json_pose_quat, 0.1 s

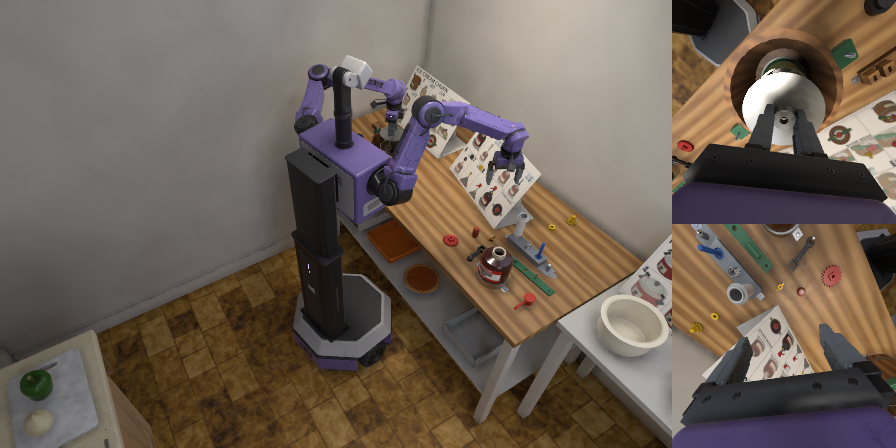R 471 -420 1095, 0 0 -100, -76 64 0, 94. L 450 142 1035, 0 0 -100, 86 51 0, 29. Base. Camera -856 -1102 2335, 42 55 -73, 76 -64 -4
{"right": {"position": [0.471, -0.420, 1.095], "rotation": [0.001, -0.422, 0.907, -0.001], "gripper": 0.094}, "left": {"position": [0.450, 0.142, 1.035], "rotation": [0.000, -0.496, -0.868, 0.001], "gripper": 0.029}, "base": [0.000, 0.000, 0.000]}

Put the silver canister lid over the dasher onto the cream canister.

{"right": {"position": [0.470, -0.420, 1.095]}, "left": {"position": [0.449, 0.141, 1.027], "rotation": [-0.002, -0.500, -0.866, 0.002], "gripper": 0.019}, "base": [0.000, 0.000, 0.001]}
